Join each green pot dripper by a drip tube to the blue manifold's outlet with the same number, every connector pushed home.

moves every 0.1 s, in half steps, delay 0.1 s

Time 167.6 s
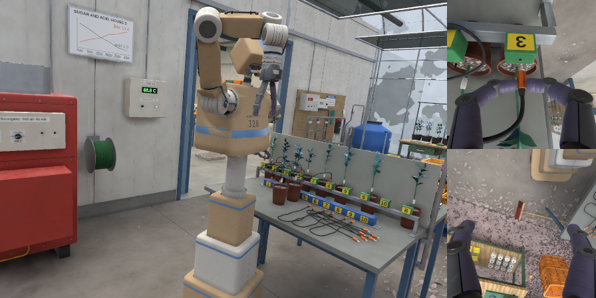C510 R533508494500600500551500586126t500426646i500574647e480443507 L587611804542578547425501566007t500512629i500488631e579522734

hold
hold
hold
hold
hold
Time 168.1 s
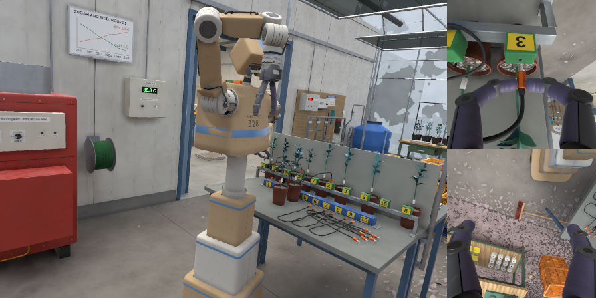C510 R533508494500600500551500586126t500426646i500574647e480443507 L587611804542578547425501566007t500512629i500488631e579522734

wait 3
L500502500
L500508500498500499500
L498508499
L500504500
L499504497
L499504497
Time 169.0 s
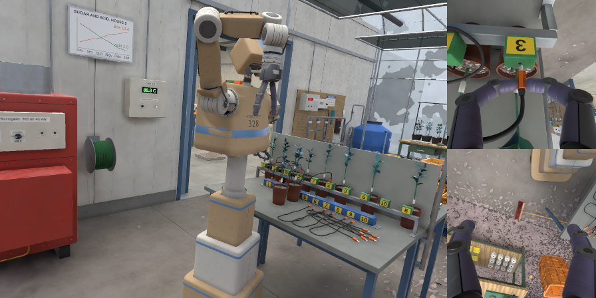C510 R533508494500600500551500586126t500426646i500574647e480443507 L587613804542578546425501566007t500512629i500489631e577524734

L499504497
L498504499
Lt500487492i500522485
Lt500485490i500525481
Lt500482488i500528478
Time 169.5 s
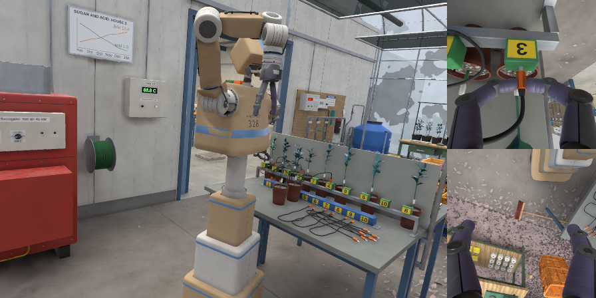C510 R533508494500600500551500586126t500426646i500574647e480443507 L588614804543578546425502566007t500512629i500488631e576525733

Lt500481486i500530475
L498502499t500478483i500534469
L498510499
L500520500
L499528502
L499534502
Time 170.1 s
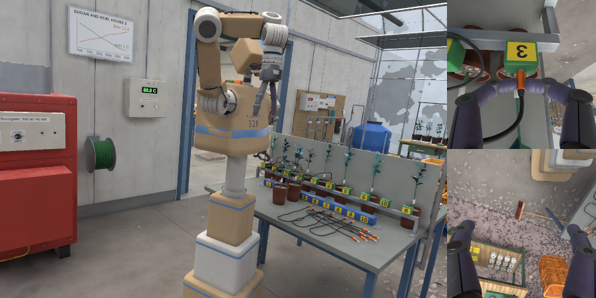C510 R533508493500600500551500586126t500426646i500574647e480443507 L588616804543577547425501567007t500512629i500488631e575526733

L499536502
L499530502
L499522502
Lt500479485i500533473
hold
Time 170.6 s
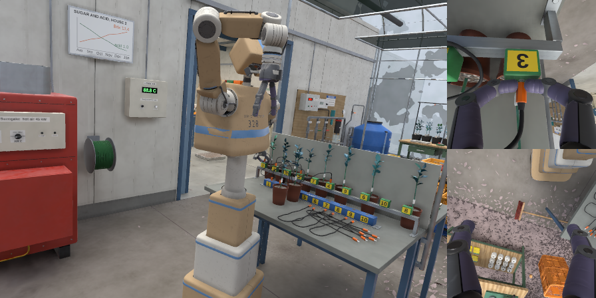C510 R533508493500600500551500586126t500426646i500574647e480443507 L588619804543577547425501567005t500511628i500489629e572530733

hold
hold
hold
hold
L497518501t500480486i500532475
L497510501t500490494i500518490
